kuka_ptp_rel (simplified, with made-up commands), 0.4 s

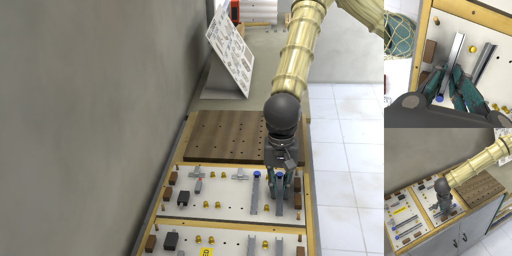R joints 130 26 53 114 -61 -63 -13, 640 -24 54, 0 0 -100, 99 -14 0, 17. Torso joints 546. Base. Camera 770 836 777, 8 -85 -52, -100 -4 -9

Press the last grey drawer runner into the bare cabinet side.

PTP_REL {A1 0.01, A2 0.11, A3 0.00, A4 0.06, A5 -0.05, A6 0.12, A7 0.00}
GRIP(26.7)
